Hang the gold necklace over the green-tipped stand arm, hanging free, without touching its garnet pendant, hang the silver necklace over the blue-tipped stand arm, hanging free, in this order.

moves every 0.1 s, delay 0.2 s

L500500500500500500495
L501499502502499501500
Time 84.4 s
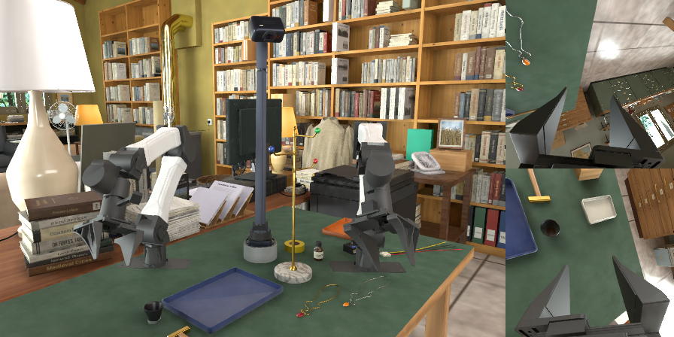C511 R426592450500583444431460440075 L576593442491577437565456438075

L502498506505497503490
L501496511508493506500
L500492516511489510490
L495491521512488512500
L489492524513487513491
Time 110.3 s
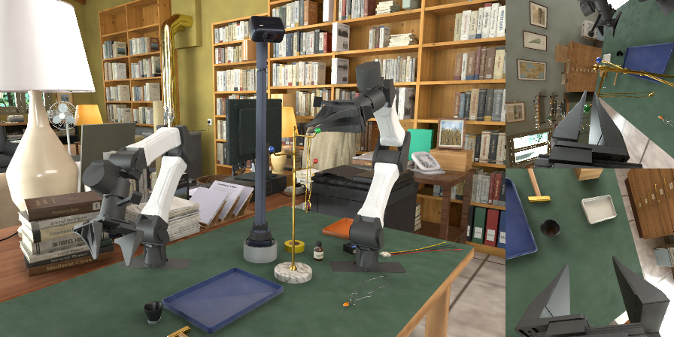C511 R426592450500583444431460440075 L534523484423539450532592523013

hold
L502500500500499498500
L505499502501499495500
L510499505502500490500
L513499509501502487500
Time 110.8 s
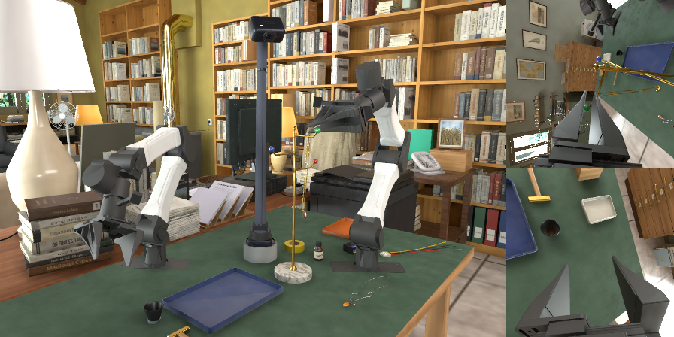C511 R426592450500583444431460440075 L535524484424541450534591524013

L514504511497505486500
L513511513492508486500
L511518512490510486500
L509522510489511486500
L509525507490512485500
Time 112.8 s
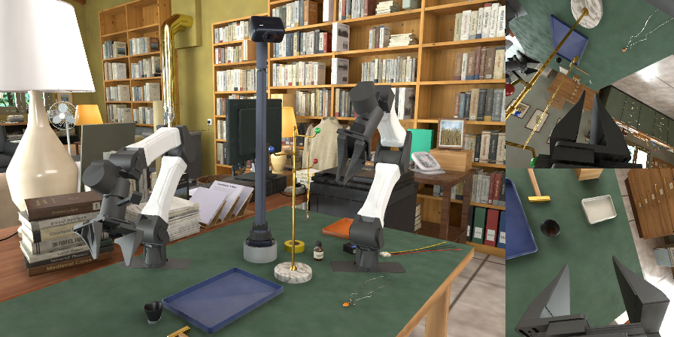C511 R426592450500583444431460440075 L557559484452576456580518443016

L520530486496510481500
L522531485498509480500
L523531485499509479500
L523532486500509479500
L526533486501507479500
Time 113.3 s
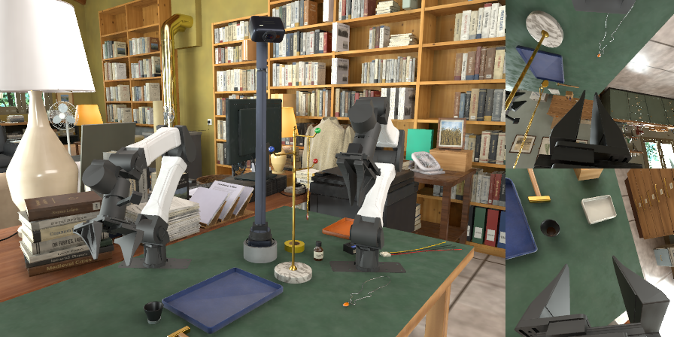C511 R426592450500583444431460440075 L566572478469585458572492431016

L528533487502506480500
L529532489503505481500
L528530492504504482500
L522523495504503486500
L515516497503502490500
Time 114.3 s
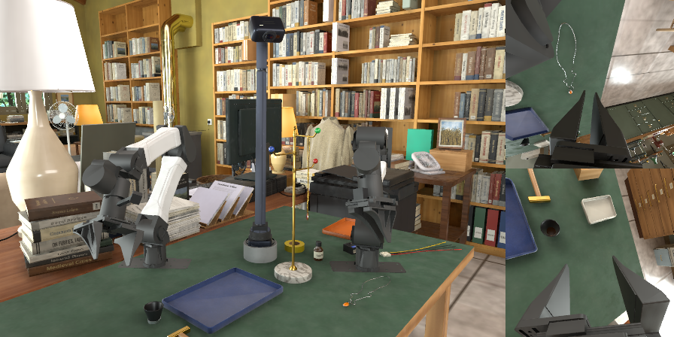C511 R426592450500583444431460440075 L581590472500593464556470423016

L500508499504500500500
L499515500507501501500
L499524501512502501500
L499529502515502501500
L499533502517502502500
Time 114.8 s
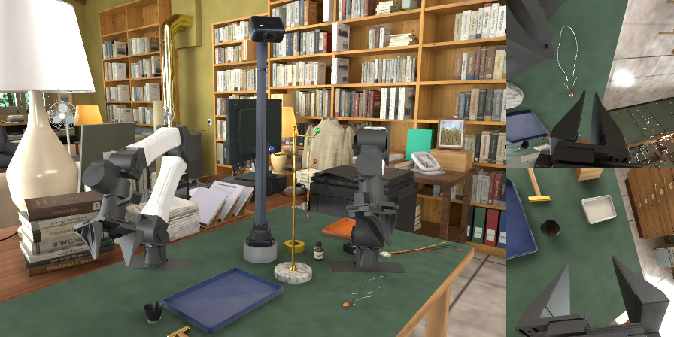C511 R426592450500583444431460440075 L581594473500596472556477421016

L499533503517502502500
L499531504516502502500
L499528504515502502500
L500522503512501502500
L500515502508501501500
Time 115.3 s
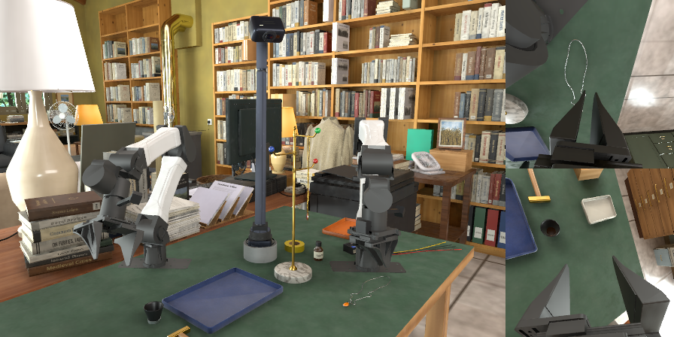C511 R426592450500583444431460440075 L581608474498600497554499416016

L499509502
hold
hold
hold
L498509502501500500500
L496516504500500499500
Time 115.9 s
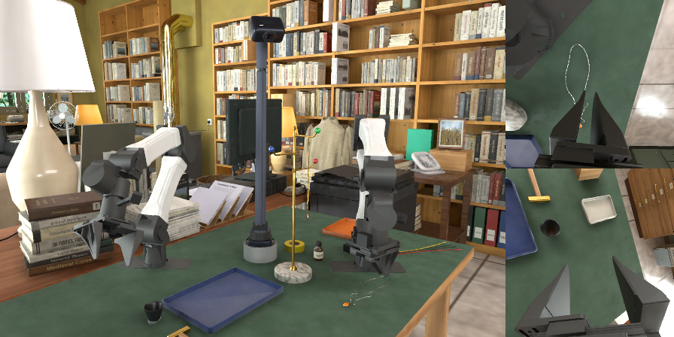C511 R426592450500583444431460440075 L581611474497600503554504416016

L495520505
L495520505500500499500
L497517503
L499514502
L500511501
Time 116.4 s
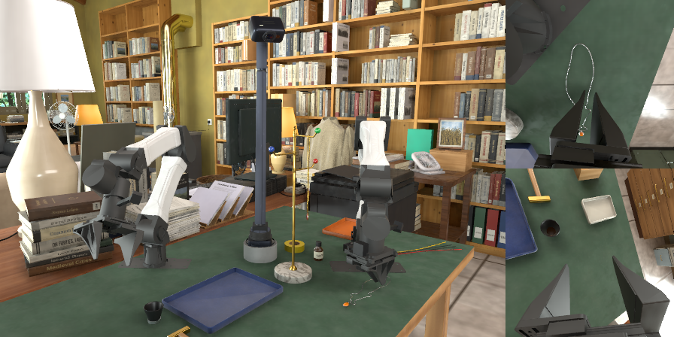C511 R426592450500583444431460440075 L579618475498600503554504416016

L501510502
L501509502
L501510502
L501511502501500499500
L501510502501500499484
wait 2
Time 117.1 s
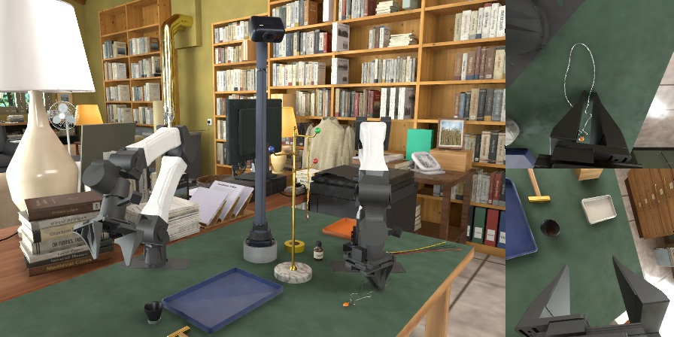C511 R426592450500583444431460440075 L579620475499600503554503416012

hold
hold
hold
hold
L498498499497500500500
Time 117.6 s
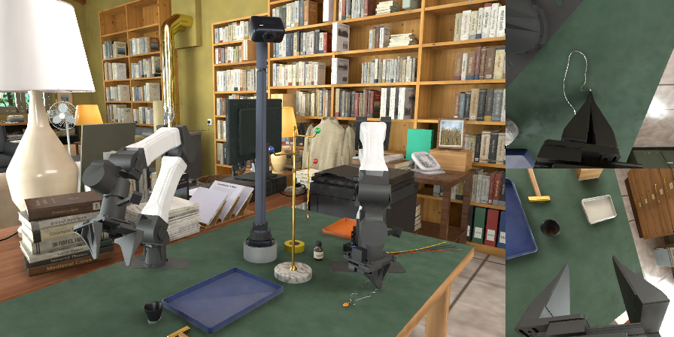C511 R426592450500583444431460440075 L579620475499600503554503416000

L495487494494499501500
L486479489491499504500
L475476482489498508500
L463483476490498511500
L455491474494497513500
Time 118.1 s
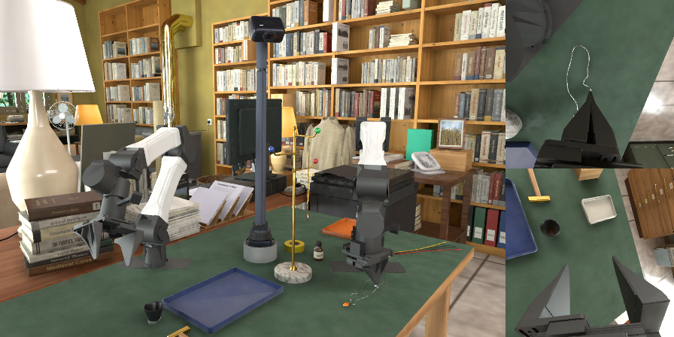C511 R426592450500583444431460440075 L575615473495600495555499416000

L452497475498496514500
L451498478500496514500
L452498479501495513500
L453498480502495512500
L455499480504493512500
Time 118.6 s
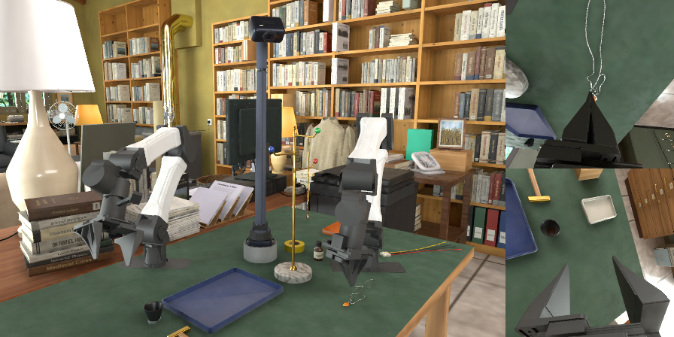C511 R426592450500583444431460440075 L555613463476597491559507420000

L456500479506492511500
L458500479507491510500
L459501479509490509500
L461502480510489509500
L462503480511488508500
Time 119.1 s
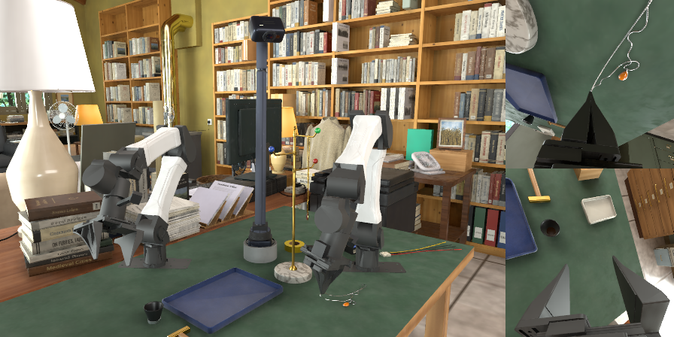C511 R426592450500583444431460440075 L536613454462593496567524430000

L463503481511487507500
L465503481511486506500
L468504481511484504500
L470504482511483503500
L472504483511482503500
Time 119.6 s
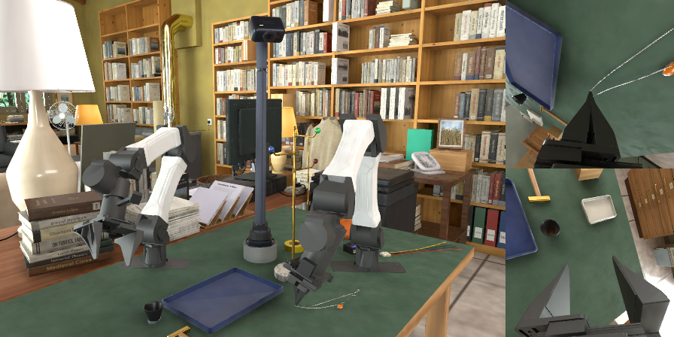C511 R426592450500583444431460440075 L522615446455589503578541452000

L474504484511482502500
L476505485510482501500
L477505485510482500500
L479506487510483500500
L481506488509484500500
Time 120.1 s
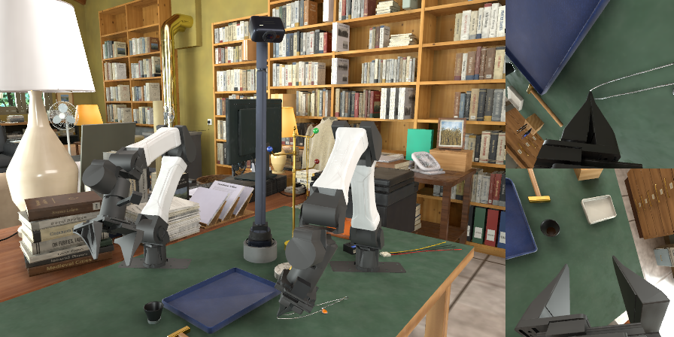C511 R426592450500583444431460440075 L512617439453588504587547484000

L485505491507488500500
L488503494504492500500
L492502496502496500500
L494501497
hold
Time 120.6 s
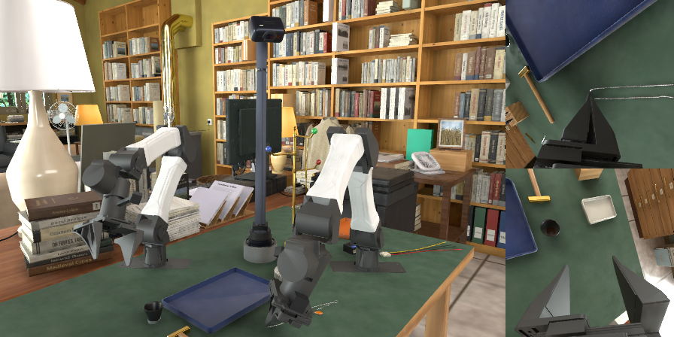C511 R426592450500583444431460440075 L507618436453588504588547505000

hold
hold
hold
hold
hold
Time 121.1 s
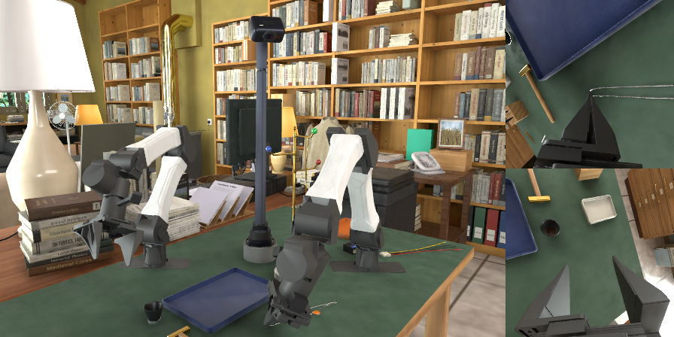C511 R426592450500583444431460440075 L506618435453588504588547505000

hold
hold
hold
hold
hold
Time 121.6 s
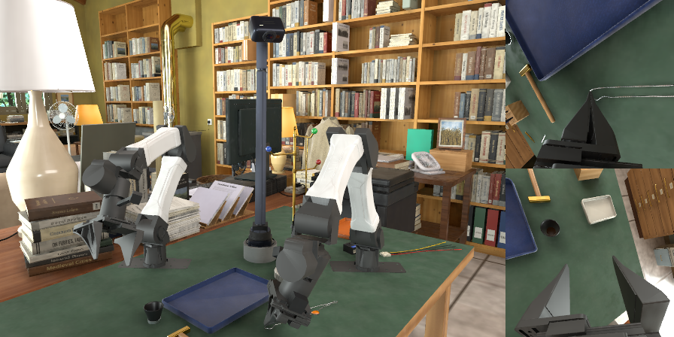C511 R426592450500583444431460440075 L506618435453588504588547505000

hold
hold
hold
hold
hold
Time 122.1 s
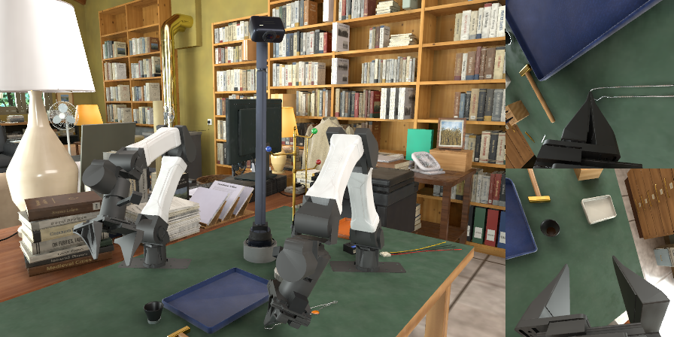C511 R426592450500583444431460440075 L506618435453588504588547505000

hold
hold
hold
hold
hold
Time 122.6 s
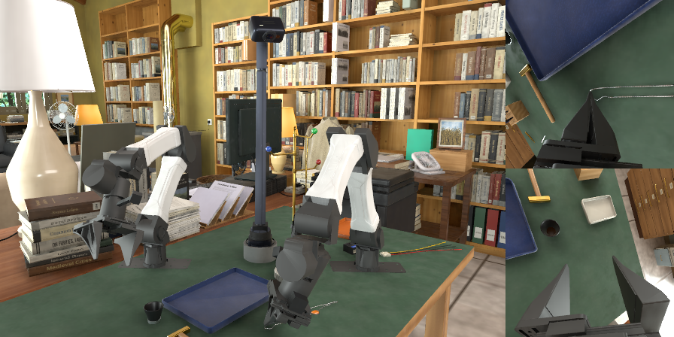C511 R426592450500583444431460440075 L506618435453588504588547505000

hold
hold
hold
hold
hold
